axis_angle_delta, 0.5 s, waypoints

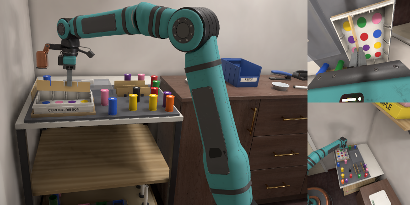R 752 334 111, 1 6 -100, -97 26 0, 2. Camera -419 592 481, 81 -47 -35, -48 -88 6

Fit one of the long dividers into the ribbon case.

position: 0.0 -0.2 -1.8; rotation: -1.00 0.06 -0.01 0.6; gripper: 0.0
